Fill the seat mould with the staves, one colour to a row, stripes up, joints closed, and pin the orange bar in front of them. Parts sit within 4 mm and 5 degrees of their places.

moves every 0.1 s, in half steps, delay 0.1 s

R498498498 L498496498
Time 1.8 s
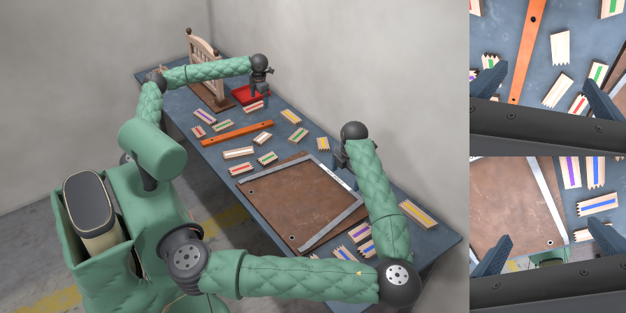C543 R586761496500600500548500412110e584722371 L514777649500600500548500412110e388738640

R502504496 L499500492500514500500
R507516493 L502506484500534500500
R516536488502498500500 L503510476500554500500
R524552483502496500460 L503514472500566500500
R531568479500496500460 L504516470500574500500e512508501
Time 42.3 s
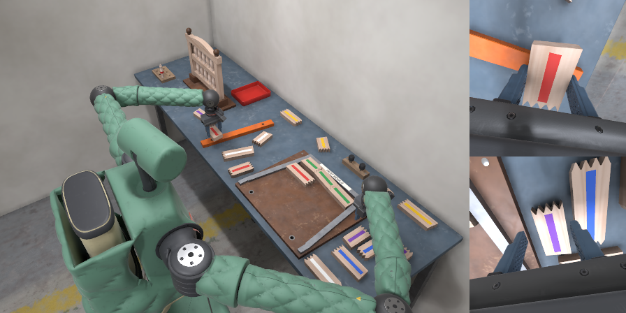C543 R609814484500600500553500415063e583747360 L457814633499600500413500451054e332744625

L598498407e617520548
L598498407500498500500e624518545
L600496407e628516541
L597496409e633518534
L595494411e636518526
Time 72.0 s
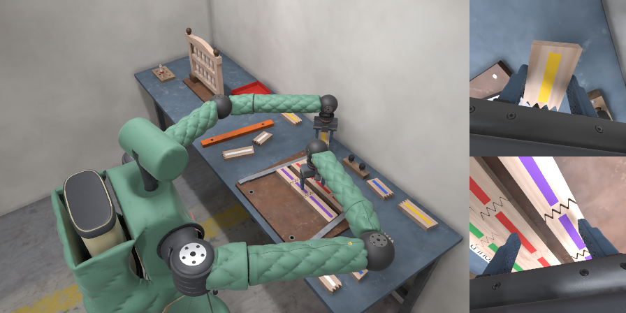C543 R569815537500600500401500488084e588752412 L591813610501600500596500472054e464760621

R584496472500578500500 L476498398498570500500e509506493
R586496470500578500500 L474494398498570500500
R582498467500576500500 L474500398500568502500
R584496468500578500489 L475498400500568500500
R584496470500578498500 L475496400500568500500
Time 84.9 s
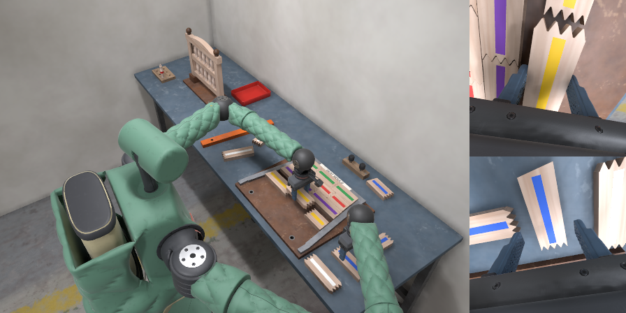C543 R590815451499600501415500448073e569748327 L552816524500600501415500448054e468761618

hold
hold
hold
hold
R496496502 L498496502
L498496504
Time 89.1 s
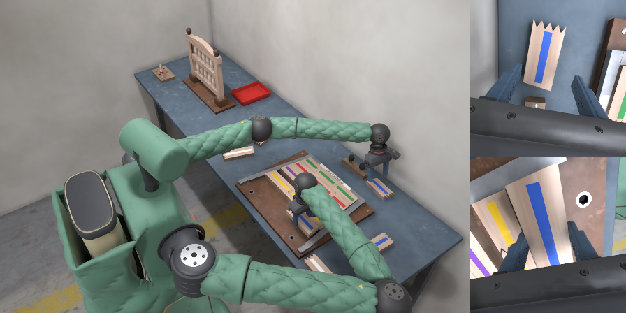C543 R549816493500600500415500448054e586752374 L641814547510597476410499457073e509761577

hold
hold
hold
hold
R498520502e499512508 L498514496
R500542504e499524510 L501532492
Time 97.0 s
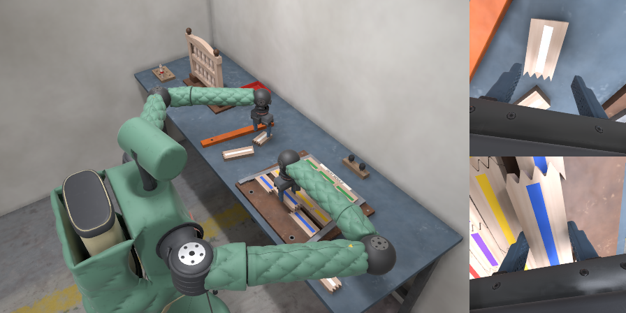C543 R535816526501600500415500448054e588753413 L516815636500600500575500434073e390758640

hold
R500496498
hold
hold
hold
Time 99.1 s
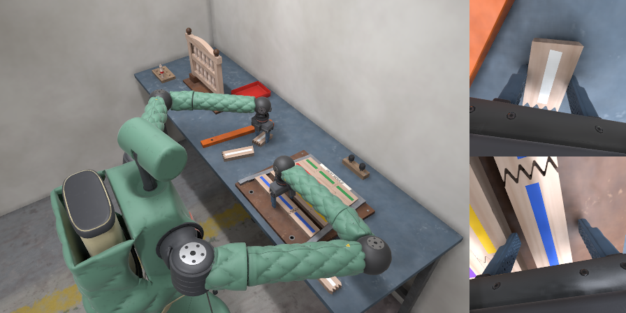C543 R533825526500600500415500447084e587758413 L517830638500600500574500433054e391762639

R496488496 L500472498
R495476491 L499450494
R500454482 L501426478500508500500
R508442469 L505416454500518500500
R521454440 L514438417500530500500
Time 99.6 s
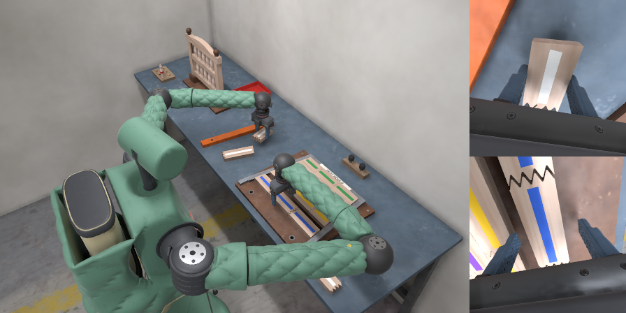C543 R534817523500600500415500447084e588754409 L518816634500600500569500428054e391759640

R532476415 L518474385500542500500e542500501
R538488402 L521492372500548500500
R538490398 L519494369500548500500
R538490398e491492384 L517498369498550502500
R536490402500500500489e485490389 L517498373498548502500e569514494
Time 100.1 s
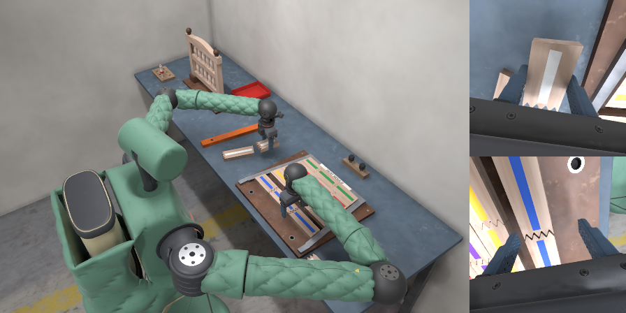C543 R543813501500600500415500447084e588752386 L522813604500600500538500408054e399759640

R538490402e479494389 L519498371500548500500e575510493
R538490402e473496388 L519496371500548500500
R538492400e467496387 L519498369500548500500e590520484
R538490398e463492389 L519494369498550500500e593524481
R538492398e457498390 L517498369498550500500e600524475
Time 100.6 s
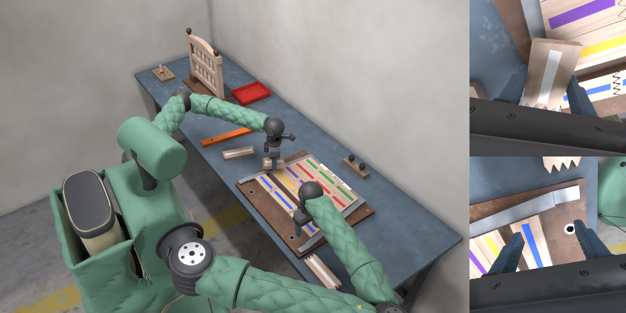C543 R553811474500600500415500447073e581748355 L527813570500600500494500400054e418761637

R540484402e452492394 L521492372500548500500e606512470
R538490402e447494399 L519498371500548500500e607518464
R536490403 L517498371500548500500e607516460
R533490409 L517498375500548500500e608512454
R533490411 L517496373498548500500e609512448
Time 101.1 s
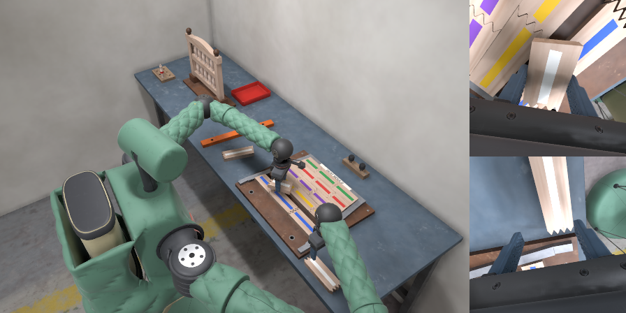C543 R563809448500600501415500447073e567747325 L532813535500600500450500413054e445765629

R530490419 L517496375498548500500e608512440
R527492429 L517498375498548500500e606514434
R520492446 L516498379500542498500e603512430
R512494465 L516500381500534498500e599510425
R504494484 L515504387498522500500e592510422
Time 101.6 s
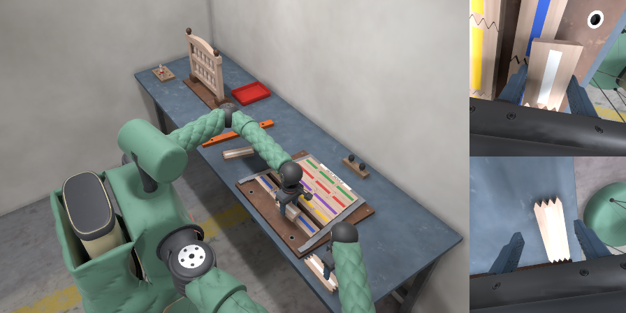C543 R571807428500600500415500447073e550745304 L538813499500600500417500444054e479768609

R500496496 L514508397498510500500
L509506421
L504502446
R496496502 L501500474
hold
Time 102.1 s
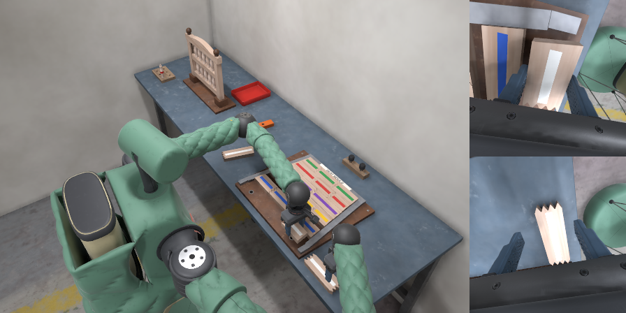C543 R571807427500600500415500447073e550745304 L541815480500600500415500448054e492770596

hold
hold
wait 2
R496498502
R496496504
L498496504
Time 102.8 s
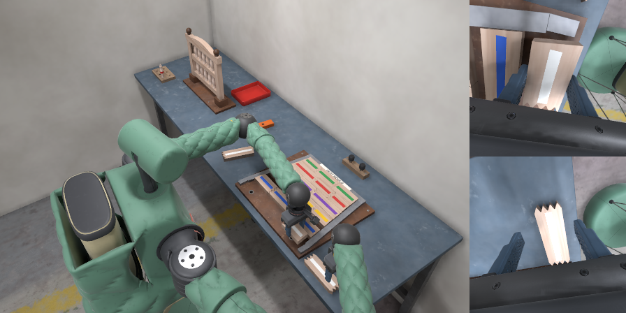C543 R571807427500600500415500447073e550745303 L541815480500600500415500448054e493770595

hold
hold
L496498500
L496506500
L498522502
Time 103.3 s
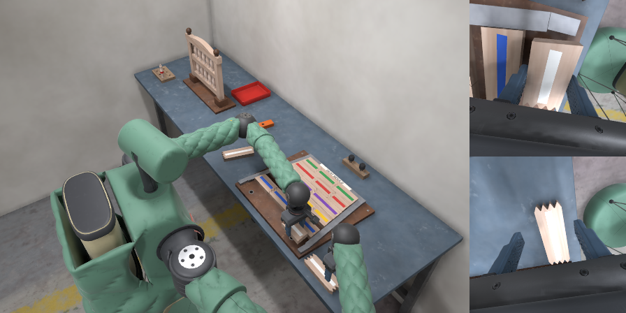C543 R571807428500600500415500447073e550745304 L541815480500600500415500448054e492770596

L500536502
L502542502
L507534505
L515514510
L515502510
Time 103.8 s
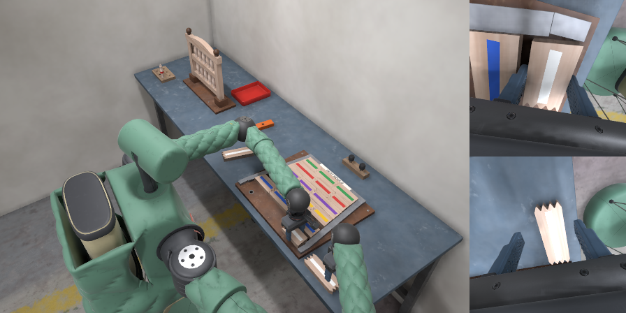C543 R571807428500600500415500447073e550745304 L542824481500600500415500448054e491775596

L509498507
L504500502502500500530
hold
hold
hold
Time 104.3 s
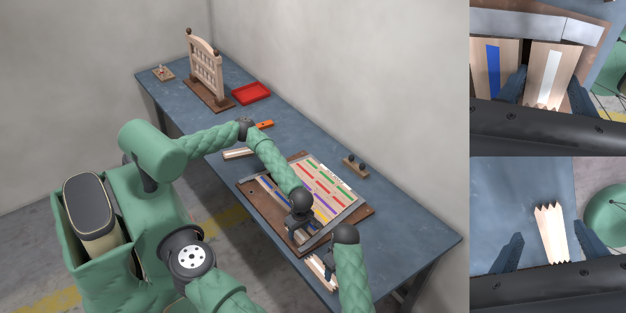C543 R571807428500600500415500447073e550745304 L544825482499600500415500447068e491775595

hold
hold
L496488500
L492472497
L484456514500508498500
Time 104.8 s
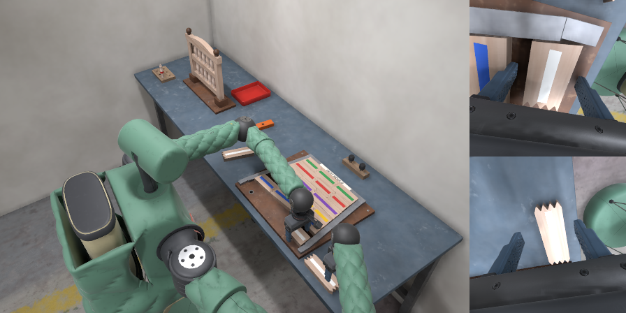C543 R571807428500600500415500447073e550745304 L544823482499600500415500448084e492774595

L474446547500524500500
L462454584498540500500
L451476609498550500500e412472584
L446492620500556500500e397474587
R498498500 L445496624502560500500
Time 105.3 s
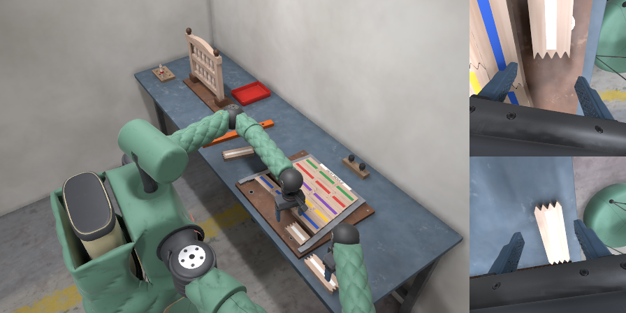C543 R571807428500600500415500447073e550745304 L536815501500600500403500476084e479767609

L445498624500560502500
L445498624500560502500
L445496622500560500489
L446496620502558500500e373476553
L445496626502560500500e368472547
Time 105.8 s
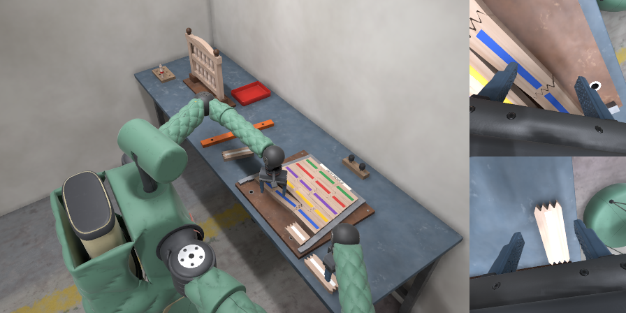C543 R571807428500600500415500447073e550745303 L521815534500600500405500532084e445762630

L445496624500560500500e367478537
L446498620500560500500e370486527
L445496624500560500500e371482519
L445498626500560500500e374484511
L445496622500560500500e383482504
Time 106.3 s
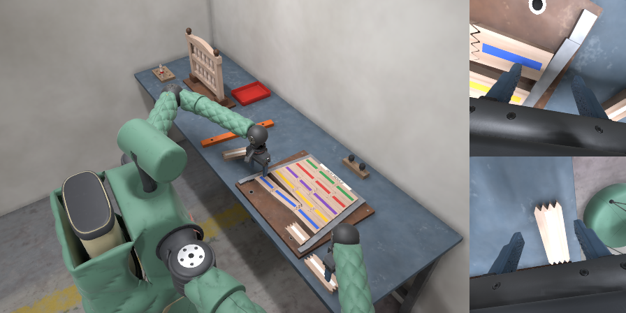C543 R571807428500600500415500447073e550745303 L507814567500600500436500577073e407755639

L445496624502558500500
L448496619502550500500
L448498617500538500500
L453498607500522500500
L459496592
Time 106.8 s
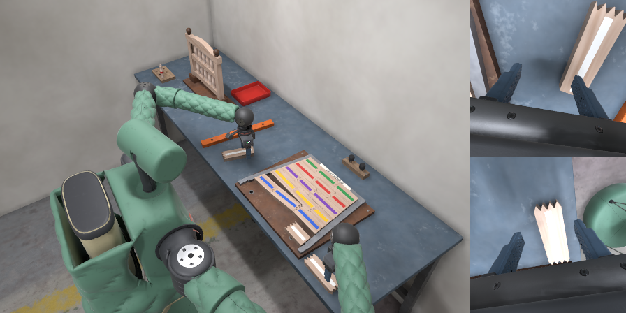C543 R571807428500600500415500447073e550746303 L492814602500600500476500597073e371750638

L470496567
L481498538
L492498515
L498496502
hold
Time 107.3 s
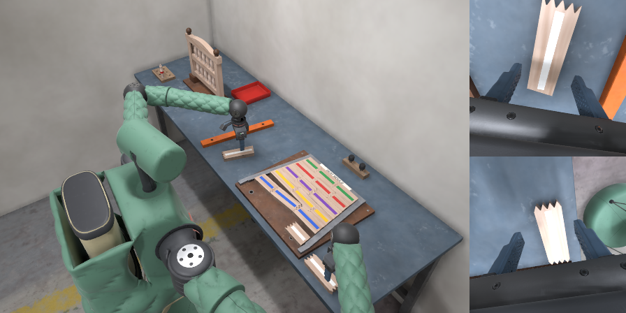C543 R571807428500600500415500447073e550746304 L488814612500600500477500597073e364750637

hold
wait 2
L500498496
hold
hold
L498496498
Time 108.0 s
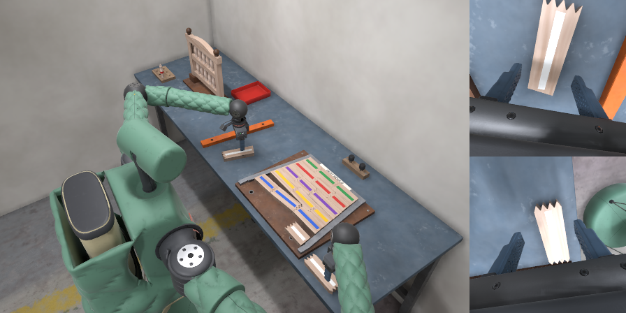C543 R571807428500600500415500447073e550746304 L488814612500600500476500597073e365750637

hold
L500500498
L500514500e510498503
R498498498500502502500 L500532500500502500500
L498550500
R498498500500500500500 L498560498
L500550500
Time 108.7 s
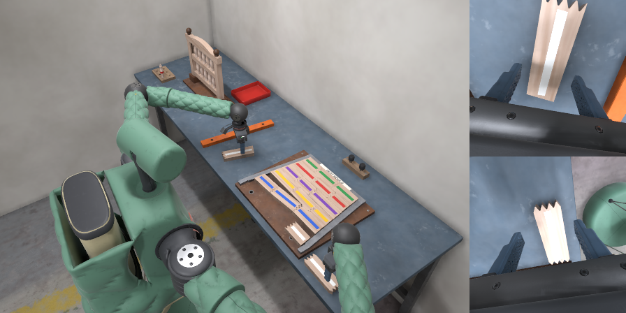C543 R571807428499600500415499448073e550745304 L488821612500600500477500597073e365750637

L500536500500500498468
L498516500
hold
hold
L500494498
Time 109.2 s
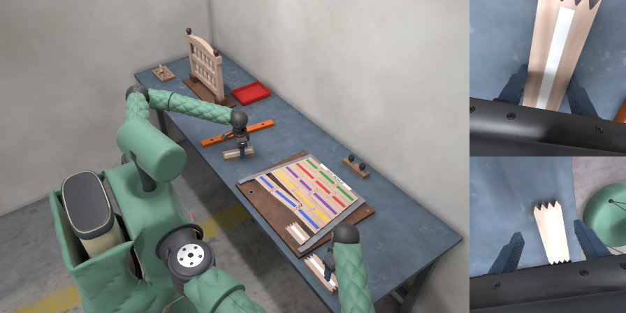C543 R571807428500600500415500447073e550745304 L488830612500600500477500597054e366752637

R495500505 L500474498
R491504511 L498448496500498500500
R484508520 L502424482500482500500
R479512528 L506420464500464500500
R475516537500502500500 L510444447500446500500e529490507
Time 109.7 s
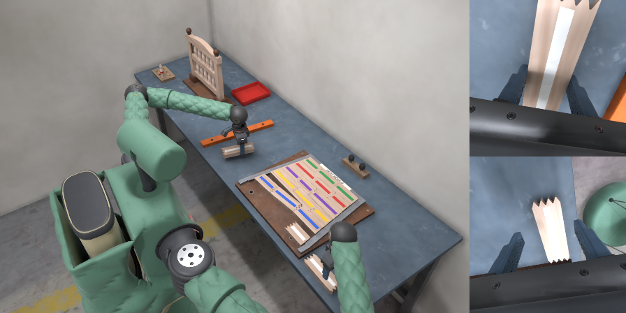C543 R569808431500600500415500447073e552746306 L488820611500600500472500596054e365751637

R473518541 L512474433500432500500
R475516539 L513492427500424500500
R478512532 L513498427500422500500
R481508522 L515498425500422500500
R488504513 L513496425500422500500e562506507
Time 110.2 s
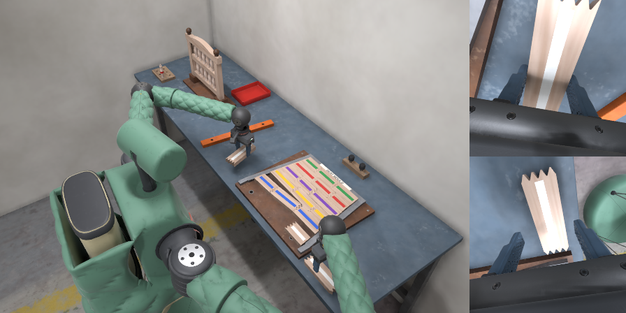C543 R563813441499600500415499448073e560748315 L492813594501600501422500562054e374751639

R493500505 L513496427498424500500
L513496425498422500500
L515496427500424500500
R500498498 L515498425500424500500
L516500419498426500500
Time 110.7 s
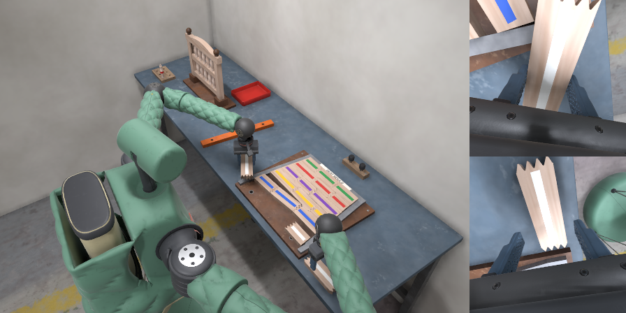C543 R561814443500600500415499448073e561749317 L496813572500600501401500488054e392754640

L517500409498432500500e587514498
L517504403500456500500e599516494
L518508399500478500500e606522488
L516508417e590522486
L511504443e564514489
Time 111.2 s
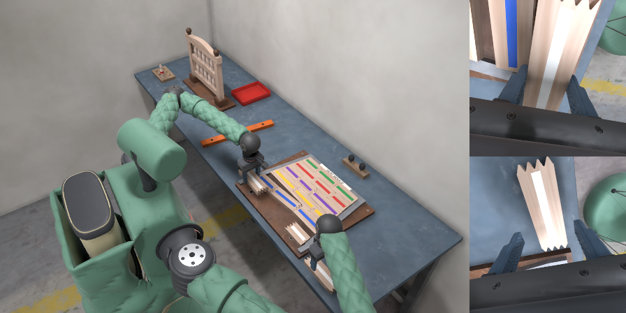C543 R562814442499600500415499448073e561749317 L501815550500600501414500449054e412758639

L504500470
hold
L496496500
hold
hold
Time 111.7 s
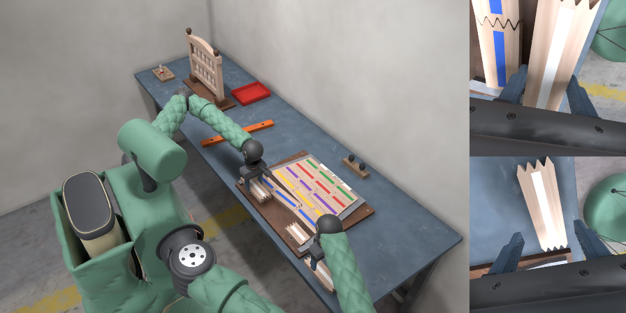C543 R561814442499600500415499448073e561749317 L502816542500600500415500448054e421759637

hold
L498498502
hold
L498498502
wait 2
R498514502 L498522500
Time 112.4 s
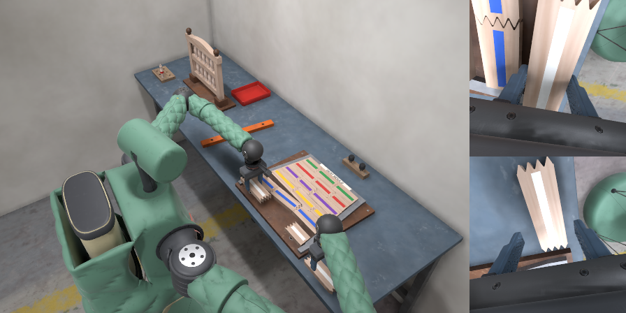C543 R562814442499600500415499448073e561749317 L502816542500600500415500448054e420759637

R498534502500500498500e507510509 L500542502
R498550502e507514509 L509542509
R496556502e507520509 L516528514
R496550500500498500500e507518511 L515512512
R498536500500498500468 L509504507500498498530
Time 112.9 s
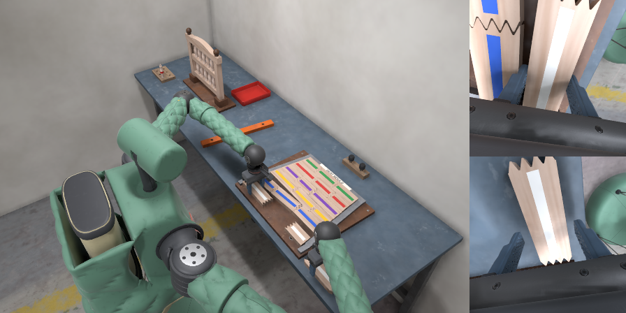C543 R561826443500600500415500448073e562752318 L505825544500600500414500448054e420763637

R498516500 L504498504
hold
hold
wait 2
R500494500 L498496500
R500480500 L496482500
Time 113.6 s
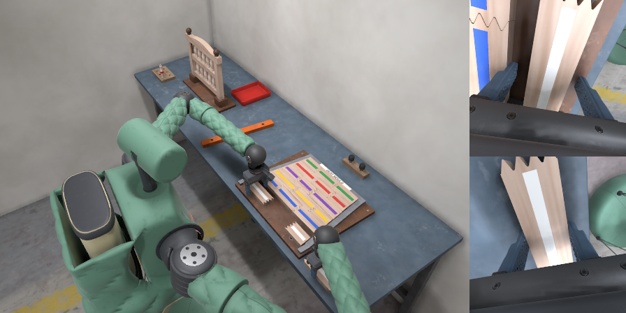C543 R561830443500600500415500447054e562753318 L506825545500600500415501447084e420763637

R498464502 L492466503500498500500
R493442505 L486452531498486500500
R490426515 L482450564498470500500
R475436541 L476468598500456500500
R464454566e551488579 L474488620500446500500
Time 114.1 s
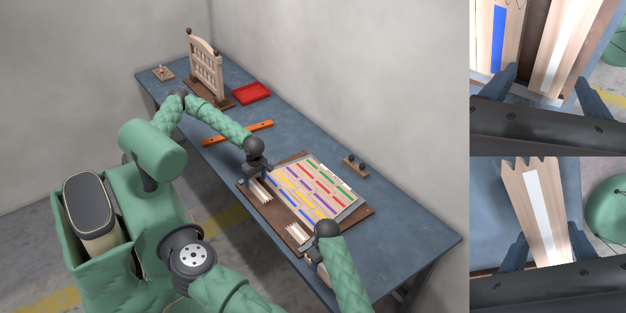C543 R561819444500600500415500447054e563750319 L504816551501600500421500438084e412759639

R456476585 L472498632500440500500e391480505
R455490589 L473498630500442500474
R453498591 L473494628500442500500
R451500591 L473496628500440500500
R449496593 L473496630502440500500
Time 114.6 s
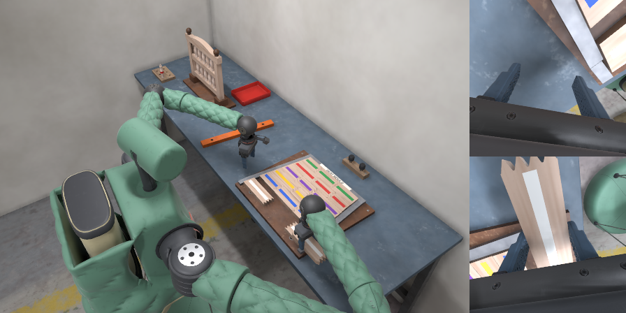C543 R550813465500600499415500447054e577749343 L497815585501600499463500407066e383754640

R451496591 L473496626502442500500
R453498589502502500500e532508621 L473496626500442500500e453484490
R454500585e525506616 L475496626500442500500
R456500581e517510615 L476494622502448500500
R458502580e513512608 L474494618502456500500
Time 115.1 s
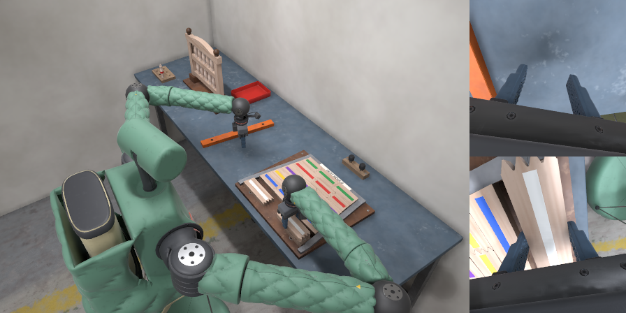C543 R537814490500600500415500448054e587751375 L490815620500600499517499402058e365750637

R461506572 L477494612502474500500
R464508566500500500500 L478496602502488500500
R474502549 L485494579
R482502532 L488496553
R490500513 L495494526
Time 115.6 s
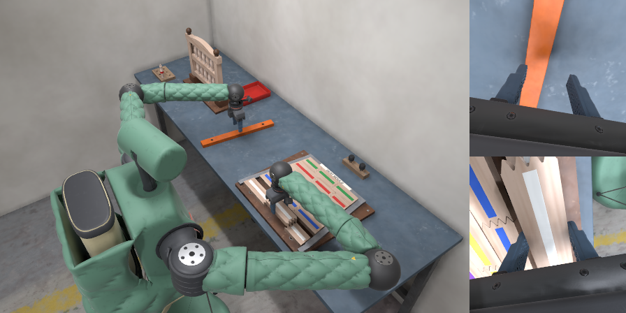C543 R528816509500600499415500448054e589754399 L485815649500600499539499408058e359749635

hold
L500494498500500500500
R500496498
hold
hold
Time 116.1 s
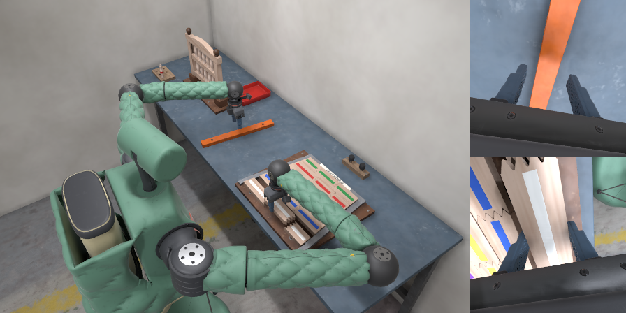C543 R527816511500600500415500448054e588755402 L484814652500600499539499408058e358749635

hold
R500496496 L501496494
R501496494 L501494492
hold
hold
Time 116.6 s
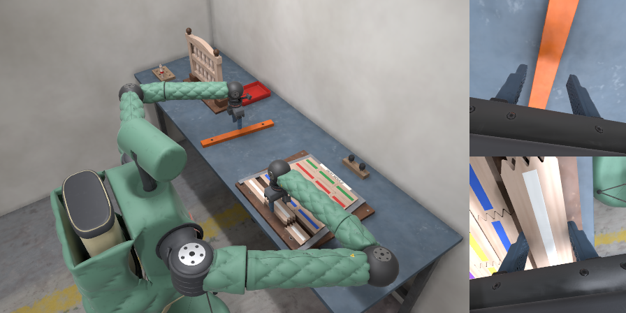C543 R527816511500600500415500448054e588754401 L484814652500600500539500408058e359749635

hold
R498514498500498500500 L500514498
R496530498 L500534498502500500500
R498536496 L502550498
R498534496 L502556498
R498524498 L500548498
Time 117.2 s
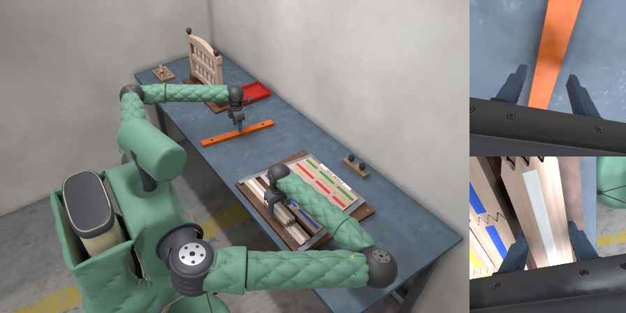C543 R527821511500600500415500447054e588758401 L485821652500600500539500408058e360751636

R498512498502498498530 L498534498500500500468e516504504
R498504498 L498516498
R498500498500500500500 L500500498
hold
hold
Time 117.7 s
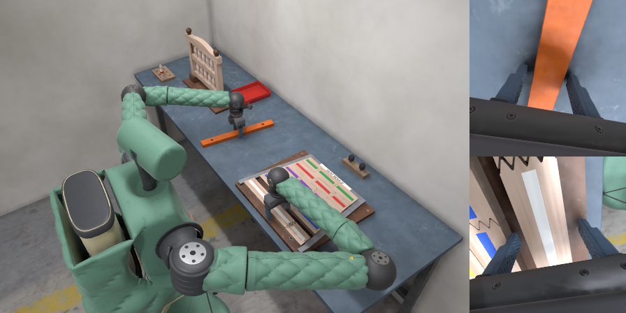C543 R526825511500600500415501447084e588760401 L485830652500600500539500408058e361752636

hold
hold
hold
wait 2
R498494498 L498492498
R496486496 L498474498
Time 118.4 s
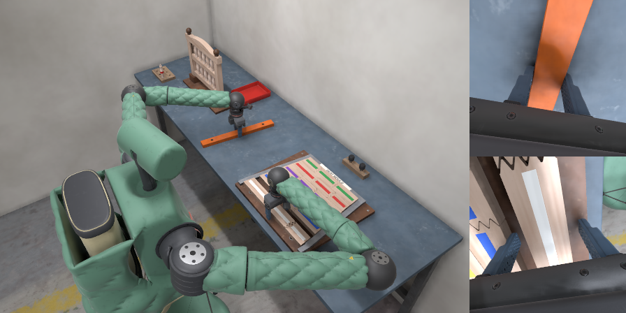C543 R526825511500600500415500447084e588760401 L485830652500600500539500408040e361752636

R495472493 L501448494500502500500
R500448498 L505426476500506500500
R513428508500496500500 L508414453500514500500
R537432529500488500500e502460518 L514438417500526500500
R559452547500482500500e501470524 L519472387500536500500
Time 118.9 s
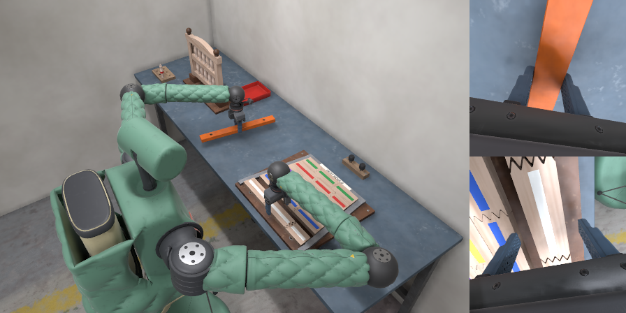C543 R527815511500600500416500446084e588754401 L486816647500600500534500406040e360750636

R576474559500480500500e501484526 L525492374500540500500
R585490564500476500500e498498536 L525498370500540500500
R587496567500476500500e497496542 L523498370500540500500
R587498567502476500462 L521496370500542500500
R587496569502474498500 L524494368498542500500
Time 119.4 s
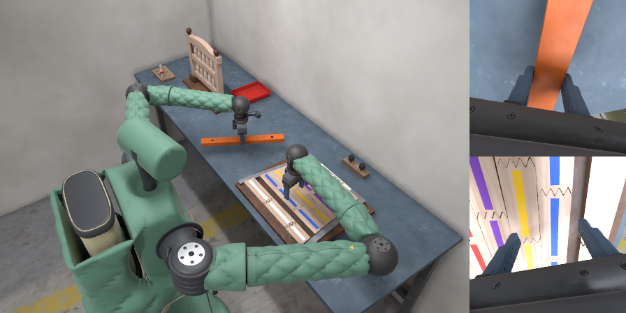C543 R550809529499600499430499429084e588749410 L492814612500600501495501400040e370751638

R587498567502476498500 L523496370498540500500e577510511
R587496567502476498500 L523498370500540500500
R587498567500476498500 L523496372500540500500
R587496569500474498500 L523496370500542500500
R587498567500474498500 L523496370500542500500
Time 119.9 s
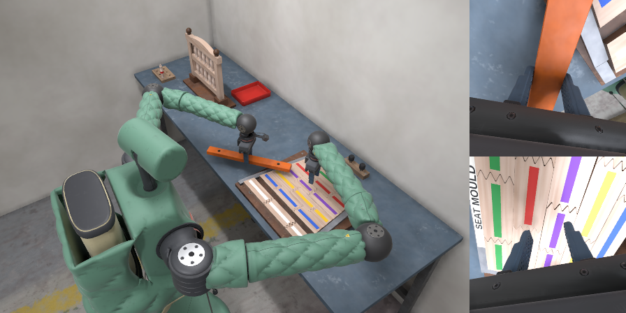C543 R571809546500600500446499416046e587749420 L498814581500600501461501408040e387754640

R585498564502476498500 L523496370498540500500e618518494
R587496569502476498500 L524496366498540500500e628514487
R587496569502476498500 L524496368500540500500
R587498569500476498500 L523496370500542500500
R583498564500480498500 L521498374500536500500
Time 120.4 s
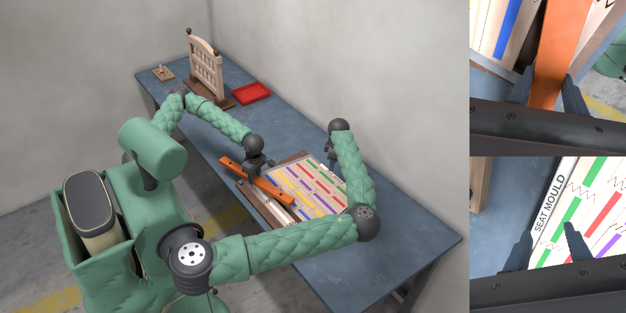C543 R597809567499600500469500405046e581748443 L505814543500600501426501432040e427759636

R576498559502486498500 L520500378498528500500e625520460
R572498557 L520504382498518500500e622520452
R567498550 L519506393500508500500e608522452
R550498538 L514506419
R531498524 L509502445
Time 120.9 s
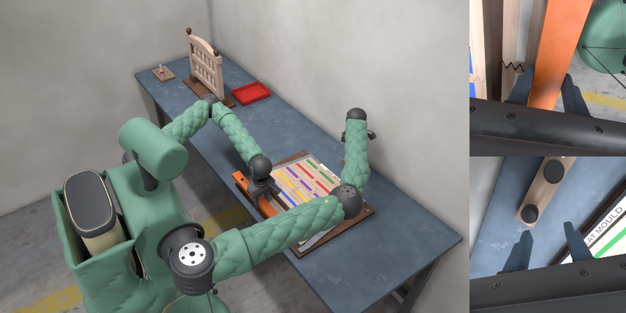C543 R617809582499600500477500403046e572748464 L510816512500600501415500447040e458764623

R515498512 L504500468
hold
hold
hold
hold
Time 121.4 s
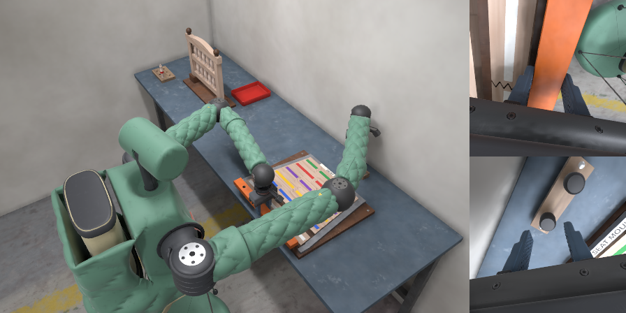C543 R620809585500600500477500403046e570748467 L511816507500600500415500447040e462765621

hold
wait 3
R498508498498500500500 L498516498500502500500
R498522498 L498534496
R498534498 L504538500
R500536496 L513528506
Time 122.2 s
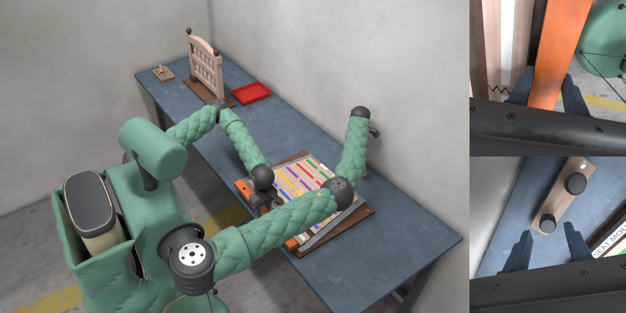C543 R620813585500600499477499403046e569750468 L511822507500600500415500448040e461769621

R498532496 L511514505
R496522498500498500468 L510504503500500500510
R496510498 L504498500500500500508
hold
L500496498
